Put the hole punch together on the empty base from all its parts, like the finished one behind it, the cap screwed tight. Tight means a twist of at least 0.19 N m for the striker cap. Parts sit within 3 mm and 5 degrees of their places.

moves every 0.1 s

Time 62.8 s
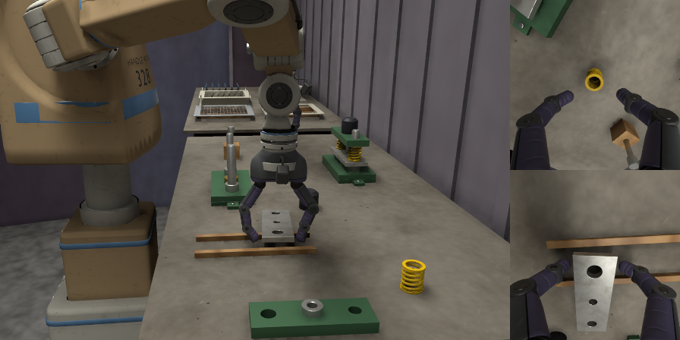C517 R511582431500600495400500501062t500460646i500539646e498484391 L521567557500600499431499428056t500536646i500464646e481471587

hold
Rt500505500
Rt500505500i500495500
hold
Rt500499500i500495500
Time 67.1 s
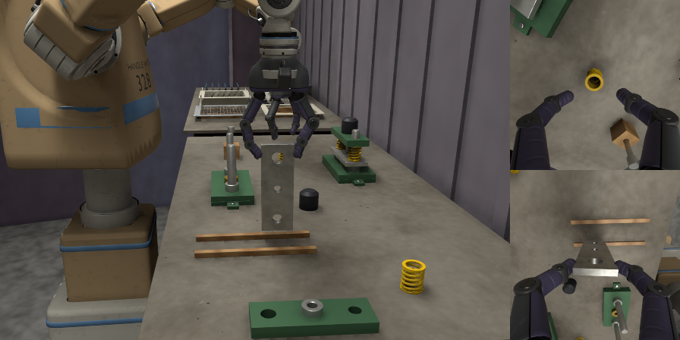C517 R511546433500600501400500498047t500468646i500532646e484462387 L521567557500600499431499428056t500536646i500464646e480472587

R500496476499498500500
R499496476e491502486
R498497477500498500500
R498497477
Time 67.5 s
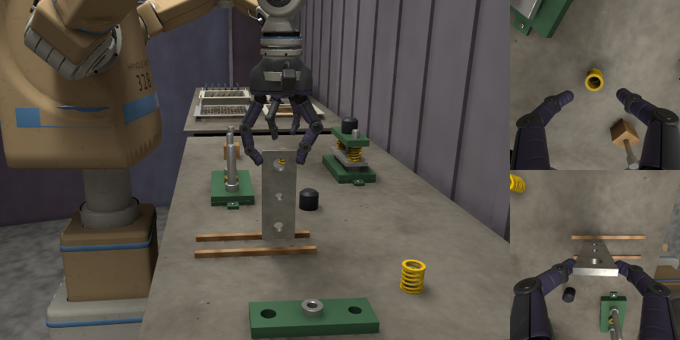C517 R511546423500600501400500496047t500468646i500532646e480463380 L521567557500600499431499428056t500536646i500464646e480472587

R499497477500499500500
R500497477499499500500e491503489
R500497478499498500500e490499491
R499497478e489497492
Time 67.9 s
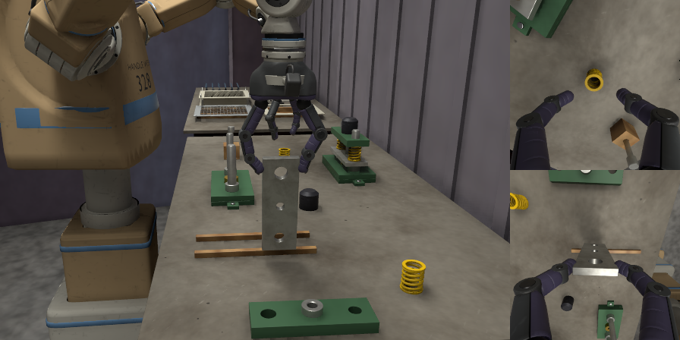C517 R511546413500600501400500493047t500468646i500532646e475465374 L521567556500600499431499428056t500536646i500464646e480472587

R499497479500499500500
R498500483500499500500
R498503489
R498504495
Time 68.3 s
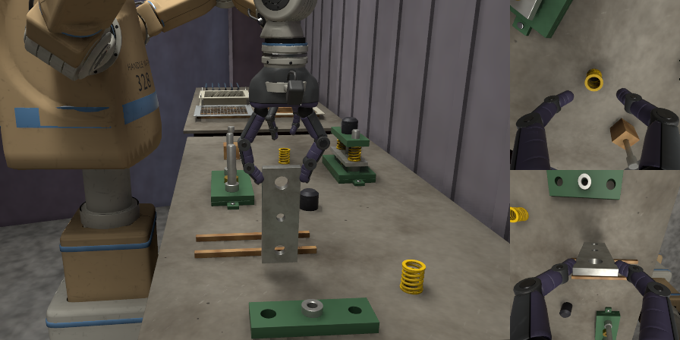C517 R511548406499600501400499493047t500468646i500532646e472467370 L521567556500600499431500428056t500536646i500464646e480472587

R498503500
hold
hold
R499497501
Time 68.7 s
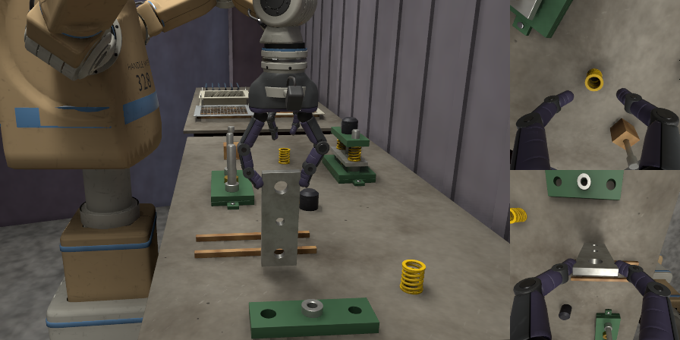C517 R511549406499600501400499493047t500468646i500532646e472468370 L521567557500600499431500428056t500536646i500464646e480472587

hold
hold
R499498501500499499500
R499500501
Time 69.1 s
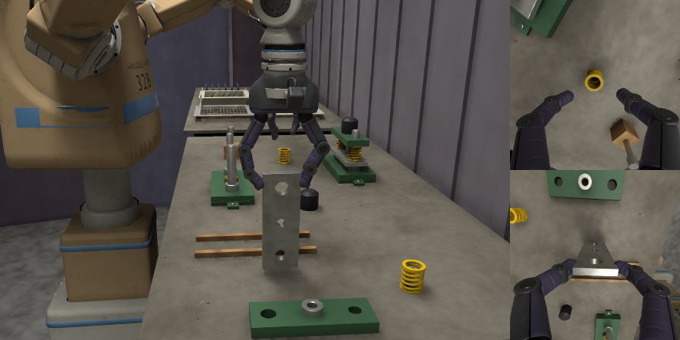C517 R511549406500600501400500492047t500468646i500532646e472468370 L521567556500600499431500428056t500536646i500464646e480472587

R498502503
R498503507
R498501511
R498498514e507494510
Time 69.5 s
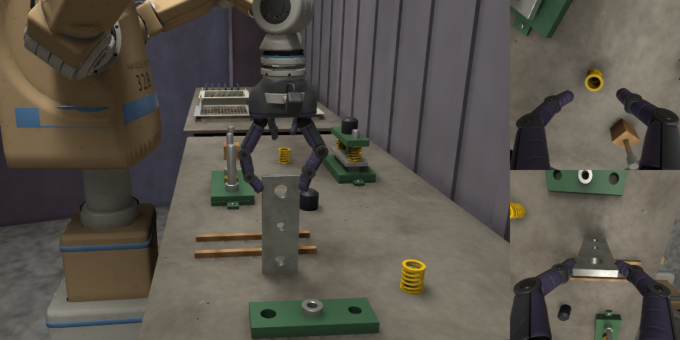C517 R511551409500600501400500492047t500468646i500532646e474468371 L521567556500600499431500428056t500536646i500464646e480472587

R497498516
R497498516
R497500516
R497500516
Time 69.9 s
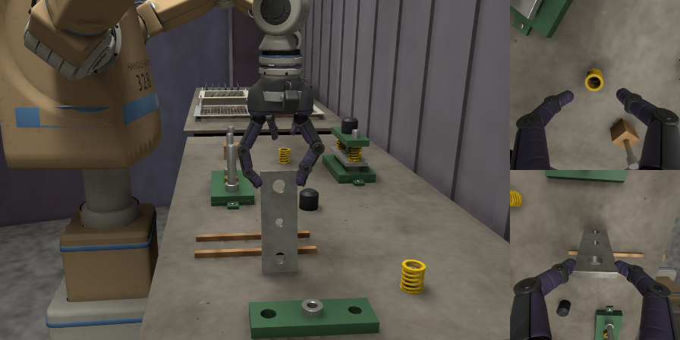C517 R510552415500600500400500492047t500468646i500532646e476466375 L521567557500600499431500428056t500536646i500464646e480472587

R497500516
R497501515
R497501515
R497502515
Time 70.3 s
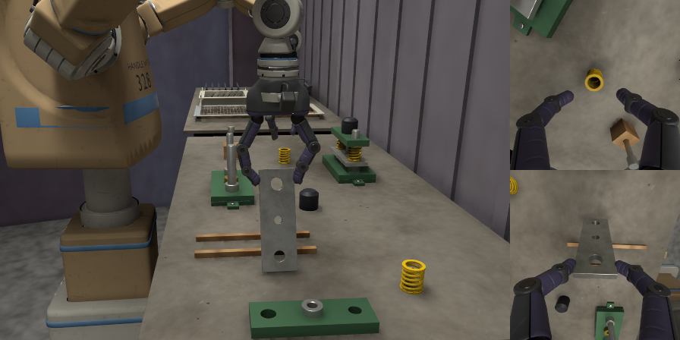C517 R510553421500600500400500492047t500468646i500532646e479465378 L521567557500600500431500428056t500536646i500464646e480472587

R497503515
R497503515
R497503514
R497503514
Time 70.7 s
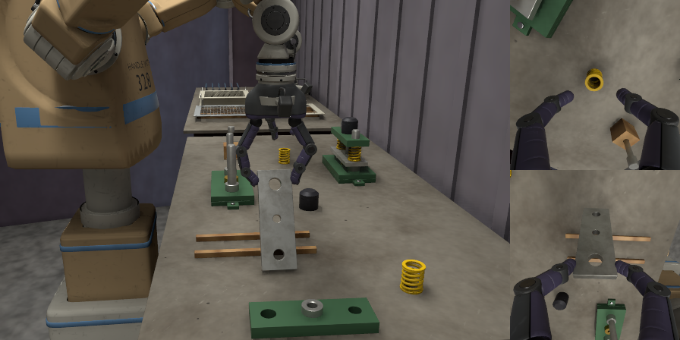C517 R509555427500600500400500492047t500468646i500532646e483465382 L521567557500600499431500428056t500536646i500464646e480472587

R497504514e508498513
R497506514
R497506513
R496506513
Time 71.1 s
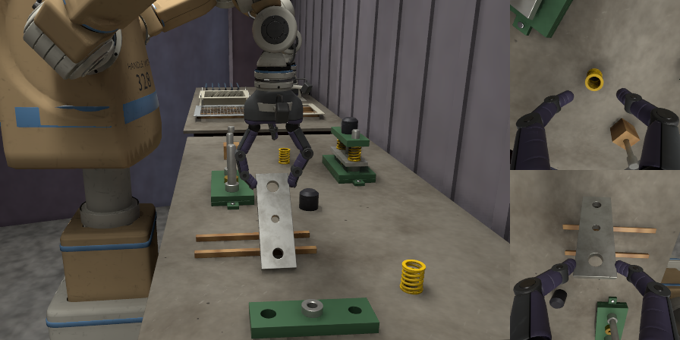C517 R509558432500600500400500492047t500468646i500532646e486465387 L521567557500600499431500428056t500536646i500464646e480472587

R497506512
R497507512
R498508511
R498508511
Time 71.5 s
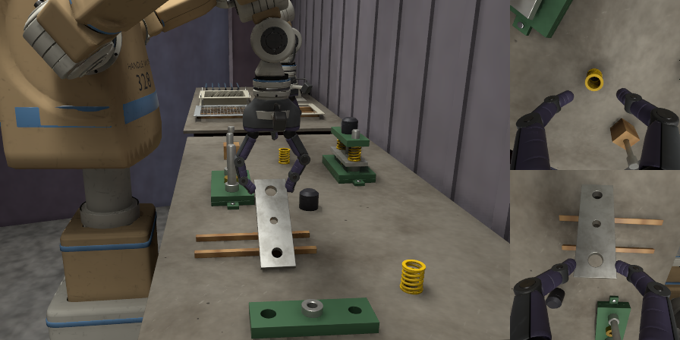C517 R508562437500600500400500492047t500468646i500532646e490467391 L521567557500600499431500428056t500536646i500464646e480472587

R498508511
R498508511
R498509510
R498510509
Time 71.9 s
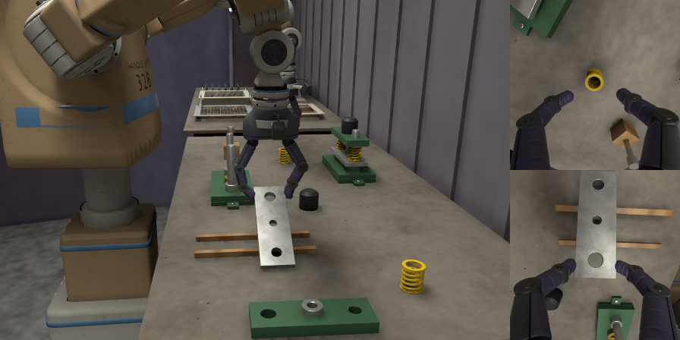C517 R508567441500600500400500492047t500468646i500532646e494469395 L521567557500600499431500428056t500536646i500464646e480472587

R498510508
R498510507
R498511507
R498512507
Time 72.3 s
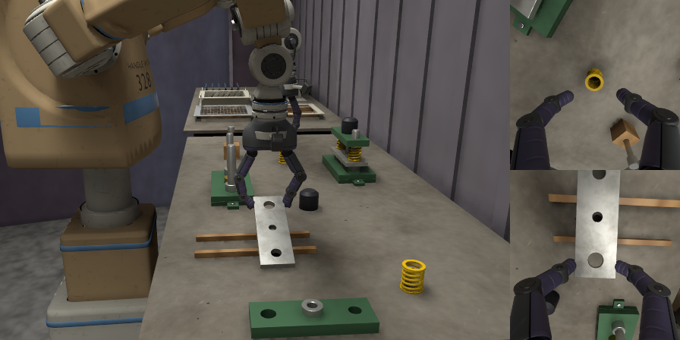C517 R508572444500600501400500492047t500468646i500532646e497472399 L521567557500600499431500428056t500536646i500464646e480472587

R498512506
R498512504
R498512504
R499512503
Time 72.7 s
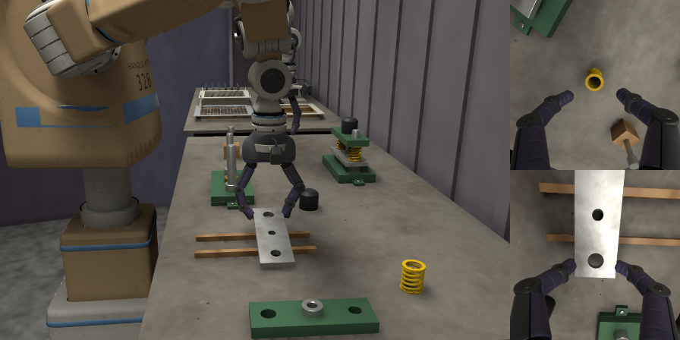C517 R507578446500600500400500492047t500468646i500532646e499477402 L521567557500600499431500428056t500536646i500464646e480472587

R499511503e505507508
R499509503
R499505502
R499502502
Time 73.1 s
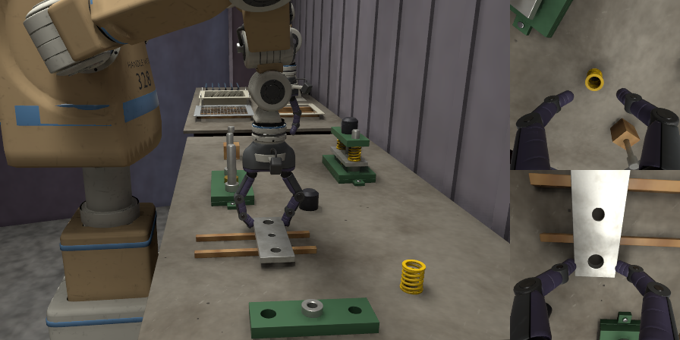C517 R507582447500600500400500492047t500468646i500532646e501479404 L521567557500600499431500428056t500536646i500464646e480472587

R499500501
hold
hold
R499498500
hold
hold
hold
R499498500
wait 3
R499499500t500519495i500471491
Rt500506499i500491499
Rt500499500i500501500
Rt500497500i500503500
Rt500495500i500505500
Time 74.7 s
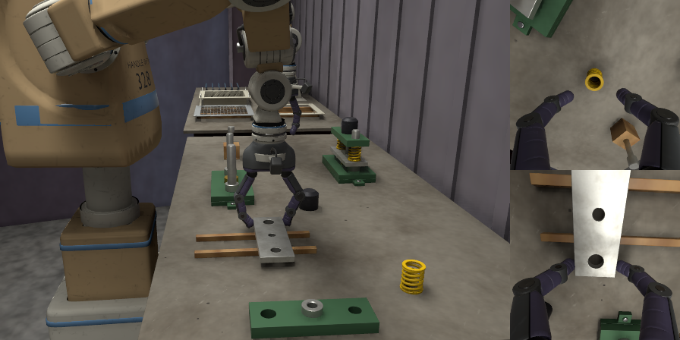C517 R508582447500600501400500492052t500466646i500535647e501479404 L521567557500600499431499428056t500536646i500464646e480472587

Rt500491500i500508500
Rt500493500i500506500
Rt500496500i500503500
hold
hold
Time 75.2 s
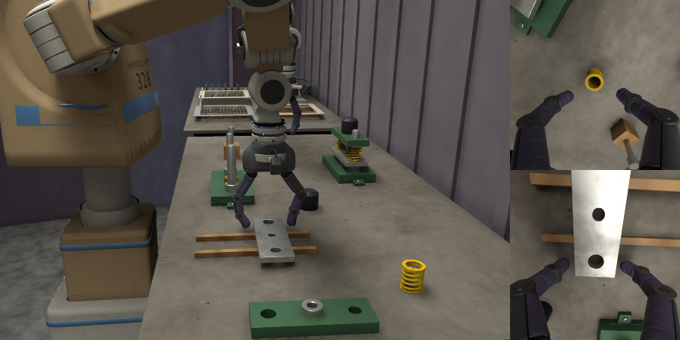C517 R508582447500600501400500492066t500458646i500541647e501479403 L521567557500600499431499428056t500536646i500464646e480472587

R499497500
R499494499
R499492494
R499491488
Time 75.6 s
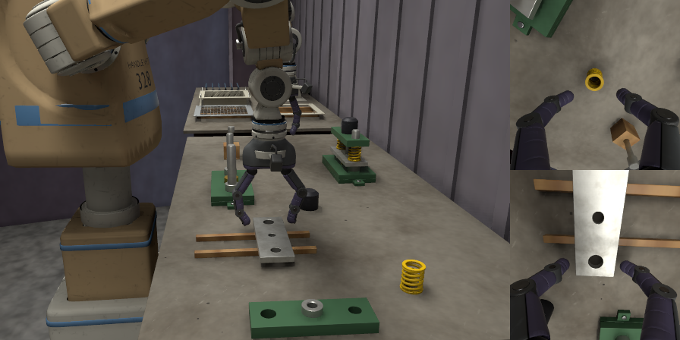C517 R508580445500600501400500492066t500458646i500541647e500478402 L521567557500600499431499428056t500536646i500464646e480472587

R500494481e494502480
R501497476e494508475
R501499474
R501500474
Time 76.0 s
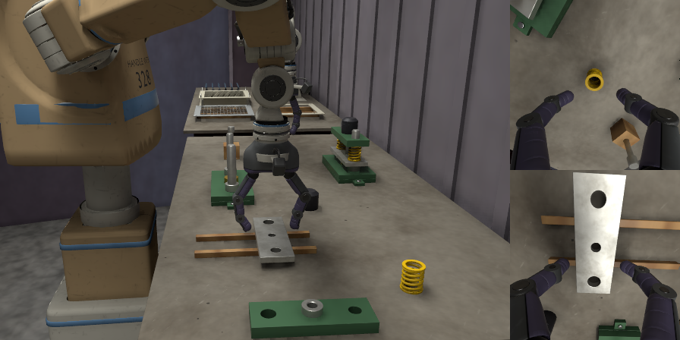C517 R508579436500600501400500492066t500458646i500541647e497479392 L521567557500600499431499428056t500536646i500464646e481472587

R500504481e494511483
R499508488e498516488
R499508495
R499506499
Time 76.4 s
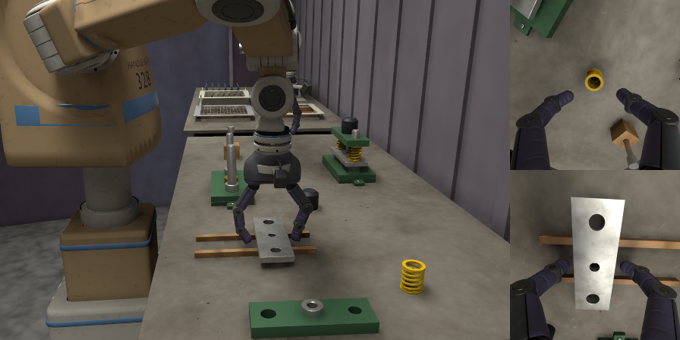C517 R508582431500600501400500492066t500458646i500541647e495484387 L521567557500600499431500428056t500536646i500464646e480472587

hold
hold
hold
Rt500505500i500495500
hold
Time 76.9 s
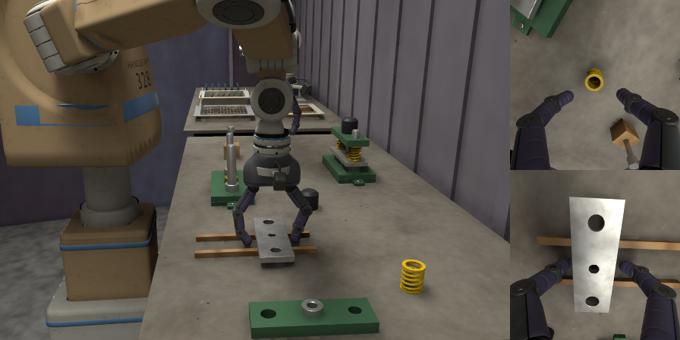C517 R508583431500600501400500492062t500461646i500539647e496484387 L521567557500600499431499428056t500536646i500464646e480472587

Rt500505500i500495500
Rt500505500i500495500
Rt500505500i500495500
Rt500501500i500495500
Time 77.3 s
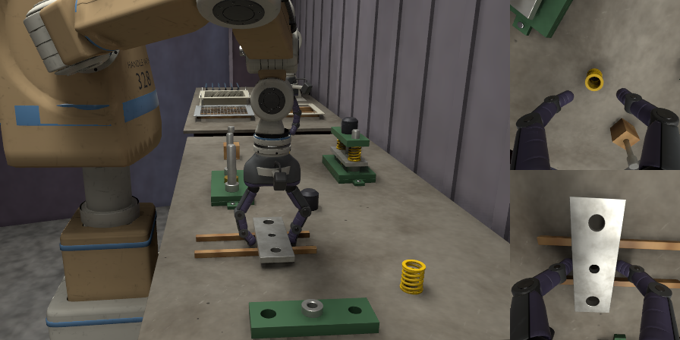C517 R508583431500600501400500492052t500465646i500534647e496484387 L521567557500600499431499428056t500536646i500464646e480472587

R499499500t500499500i500495500
Rt500506499i500492498
Rt500519496i500476493
Rt500530490i500461484
Rt500532489i500457481
Rt500532488i500456480
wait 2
R499495500t500531489
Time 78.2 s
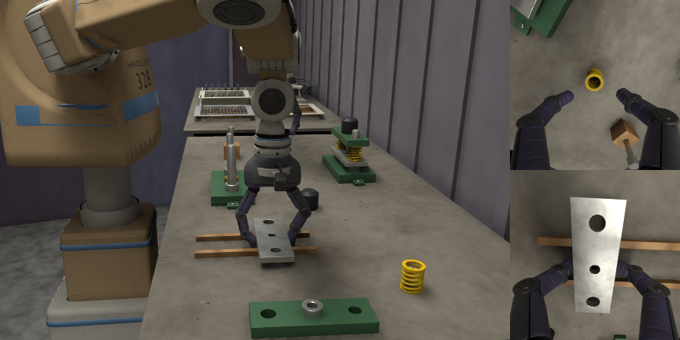C517 R508583431500600501400500492047t500468645i500531646e496485387 L521567557500600499431499428056t500536646i500464646e480472587

R499491500500499500500
R499486501500495500500
R499483502500492500500
R499482503500487499500
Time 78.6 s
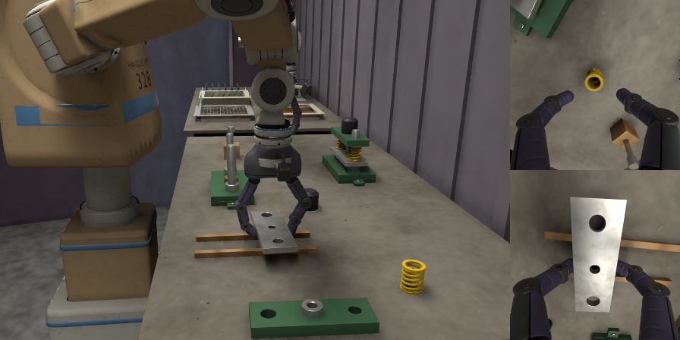C517 R509579431500600501401500484047t500468645i500531646e495482386 L521567557500600499431500428056t500536646i500464646e480472587

R499486503500484500500
R499490502500482500500
R499492502499482500500
R498491502499482500500
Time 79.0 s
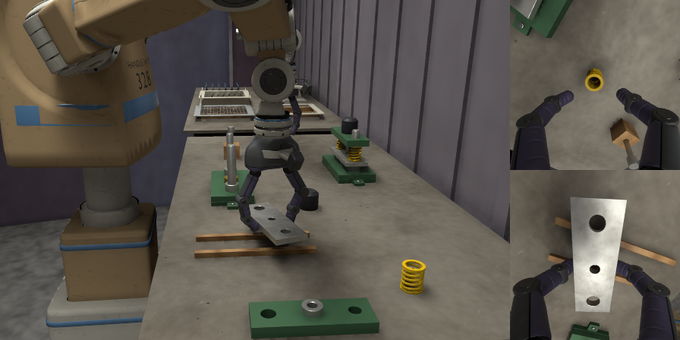C517 R508576432500600500409500459047t500468645i500531646e494480387 L521567557500600499431500428056t500536646i500464646e480472587

R499490503500482500500
R499490502500482500500
R498491502500481500500
R498491502500481500500
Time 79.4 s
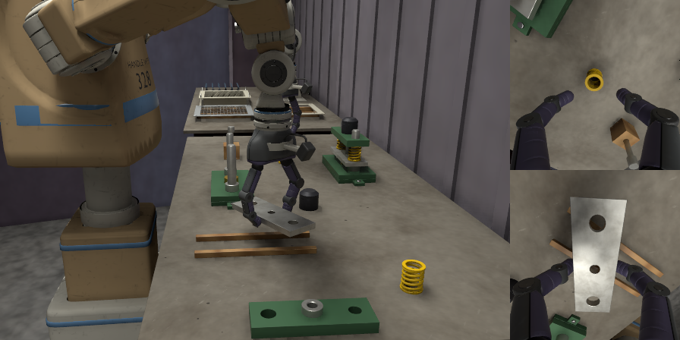C517 R508573432499600500423500436047t500468645i500531646e494478387 L521567557500600499431500428056t500536646i500464646e480472587

R499491502500482500500
R499491502500482500500
R499491503500482500500
R499491503500482500500e499493504
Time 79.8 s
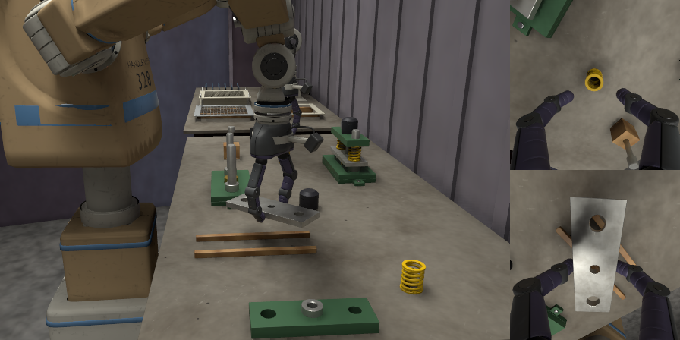C517 R508571433499600500442500418047t500468645i500531646e493476387 L521567557500600499431500428056t500536646i500464646e480472587

R499491503500482500500
R498491503500482500500
R497492503500482500500
R498492504500482499500
